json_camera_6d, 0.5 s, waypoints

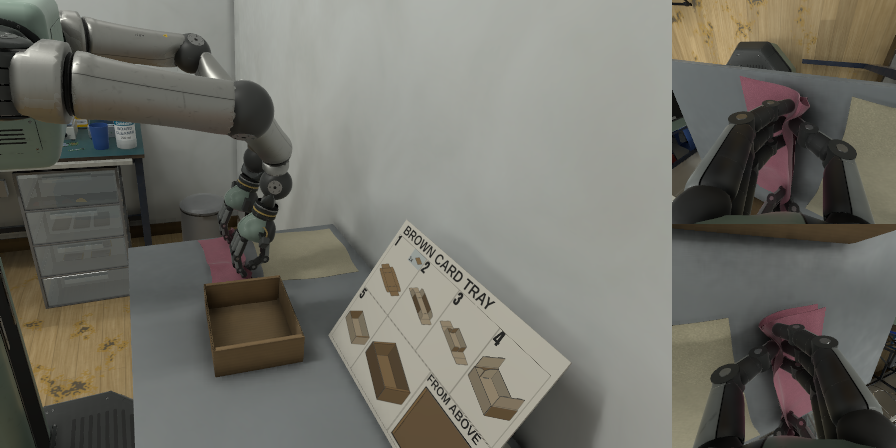R -235 107 1166, -40 87 29, -84 -22 -50, 0, tips 0 -15 144, 23 -4 145, 0 3 148, -23 -3 146. L -300 30 1304, -40 87 29, 84 23 49, 0, tips 0 14 145, 23 2 145, 0 -3 148, -23 3 145. Base. Camera 670, 8 -89 -45
{"right": {"position": [-0.235, 0.107, 1.166], "rotation": [0.367, 0.444, -0.818, -0.839, -0.223, -0.497], "gripper": 0.000, "thumb": [0.000, -0.015, 0.144], "index": [0.023, -0.004, 0.145], "middle": [0.000, 0.003, 0.148], "ring": [-0.023, -0.003, 0.146]}, "left": {"position": [-0.300, 0.030, 1.304], "rotation": [-0.358, -0.443, 0.822, 0.842, 0.227, 0.489], "gripper": 0.000, "thumb": [0.000, 0.014, 0.145], "index": [0.023, 0.002, 0.145], "middle": [0.000, -0.003, 0.148], "ring": [-0.023, 0.003, 0.145]}, "base": [0.000, 0.000, 0.000]}

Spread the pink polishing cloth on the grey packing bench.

{"right": {"position": [-0.231, 0.107, 1.167], "rotation": [0.366, 0.443, -0.818, -0.839, -0.223, -0.497], "gripper": 0.005, "thumb": [0.000, -0.011, 0.144], "index": [0.023, 0.009, 0.146], "middle": [0.000, 0.008, 0.147], "ring": [-0.023, 0.009, 0.146]}, "left": {"position": [-0.296, 0.030, 1.306], "rotation": [-0.358, -0.443, 0.822, 0.842, 0.227, 0.489], "gripper": 0.005, "thumb": [0.000, 0.011, 0.144], "index": [0.023, -0.009, 0.146], "middle": [0.000, -0.008, 0.146], "ring": [-0.023, -0.009, 0.146]}, "base": [0.000, 0.000, 0.000]}
